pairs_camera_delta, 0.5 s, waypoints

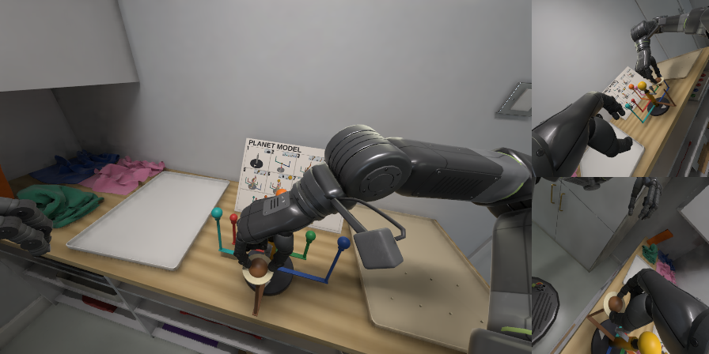R -12 144 296, -10 85 52, -99 -12 -1, 16, tips 15 24 125, 15 65 126, 7 45 62, -10 43 56, -22 42 50. L -281 92 191, 24 63 74, -68 66 -33, 42, tips 15 -18 124, 24 -75 125, 6 -75 125, -10 -40 66, -22 -39 59. Base. Head -23 23. Camera 1276, 7 -84 -53

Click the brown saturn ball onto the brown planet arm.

R: position x=+0 y=+17 z=+9 rotation rx=+0.0 ry=+0.3 rz=-0.5 grip=-15 thumb thumb_x=+1 thumb_y=+24 thumb_z=-7 index index_x=+3 index_y=-20 index_z=-7 middle middle_x=+0 middle_y=+0 middle_z=+0 ring ring_x=+0 ring_y=+0 ring_z=+0 little little_x=+0 little_y=+0 little_z=+0 | L: position x=+0 y=+0 z=+0 rotation rx=+0.0 ry=+0.0 rz=+0.1 grip=+1 thumb thumb_x=+0 thumb_y=+0 thumb_z=+0 index index_x=+0 index_y=-1 index_z=+1 middle middle_x=+0 middle_y=-1 middle_z=+0 ring ring_x=+0 ring_y=+0 ring_z=+0 little little_x=+0 little_y=+0 little_z=-1 | base forward=+0 left=+0 turn_left=+0.0
